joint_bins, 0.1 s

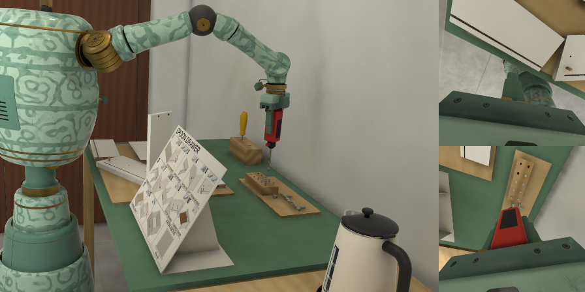R joints -42 130 -21 60 -37 66 -140, 388 -681 248, -1 -4 -100, 99 -17 0, 42. L joints 79 28 -109 121 90 -90 -80, 310 85 97, 0 -1 -100, -43 -90 0, 0. Torso joints 394. Base. Camera -1096 -1290 644, 84 46 -28, 50 -87 7

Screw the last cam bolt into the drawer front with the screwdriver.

128 128 128 128 128 128 128 74 128 128 128 128 128 128 128 0 128 128 128 128
